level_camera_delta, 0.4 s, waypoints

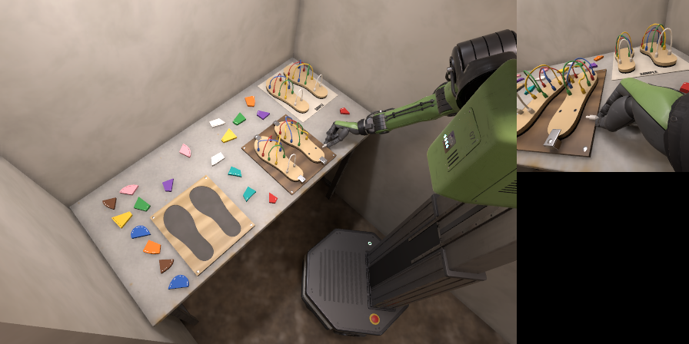R 297 1089 755, -59 68 -44, -57 4 82, 0, tips 16 38 125, 16 53 126, 6 44 71, -10 40 63. Base. Camera 1105, 1 87 49, 100 -1 0

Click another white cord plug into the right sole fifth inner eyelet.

R499497500502497501500t500507498i502492497m500500497r500501498 B500500500
